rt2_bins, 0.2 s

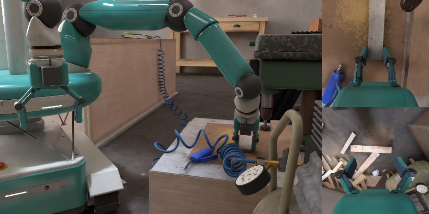R 437 36 171, 0 0 -100, 0 100 0, 96. L 410 613 24, -35 35 -87, 71 71 0, 39. Camera 1085 -52 346, -86 46 -22, 47 88 0

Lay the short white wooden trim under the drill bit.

0 128 128 128 128 128 128 0 128 128 133 128 128 128 176
